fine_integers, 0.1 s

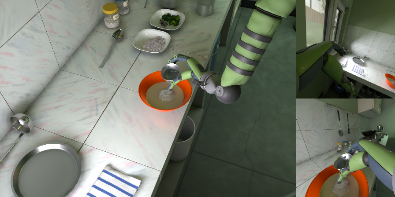R 474 -693 134, 51 -54 -67, -36 -84 40, 68, tips 15 -2 145, 23 81 144, 6 81 144. L 569 18 355, 11 -79 -60, -95 10 -31, 118, tips 15 27 141, 23 -110 144, 6 -110 144. Camera 826 -8 928, -23 -60 -77, -92 39 -3
47372,-69333,13356,24537,-2951,8519,6779,1475,-212,14513,2347,8076,14392,595,8057,14377,56919,1847,35486,15128,-19585,10697,11810,1511,2746,14094,2315,-11017,14383,613,-11025,14371

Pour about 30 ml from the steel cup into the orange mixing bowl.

47399,-69309,13356,24545,-2954,8517,5314,1566,867,14712,2252,7230,14272,585,7635,14284,56926,1840,35483,15116,-19590,10714,11810,1511,2746,14094,2315,-11017,14383,613,-11025,14371
